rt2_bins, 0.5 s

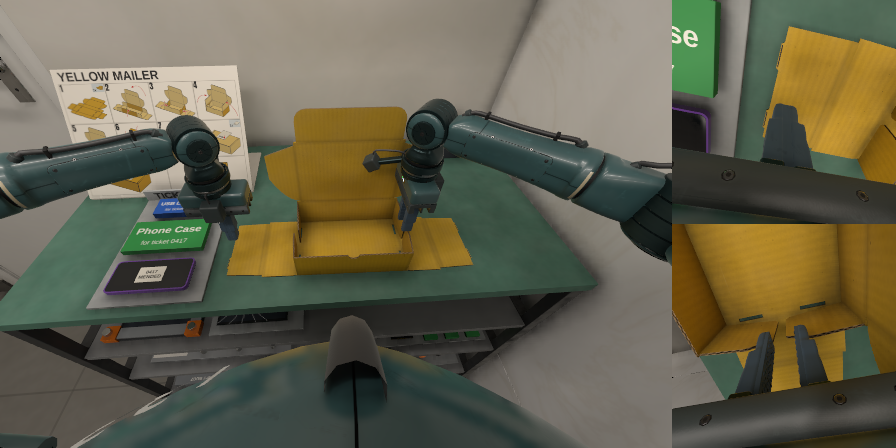R 499 -121 851, -1 1 -100, 99 11 -1, 21. L 457 235 838, -1 0 -100, 12 -99 0, 0. Base. Head 3 47. Camera 106 4 1259, 68 3 -74, 5 -100 0

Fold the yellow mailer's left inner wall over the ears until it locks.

0 128 128 128 128 128 128 200 126 143 96 127 129 128 255 128 128 128 128 128
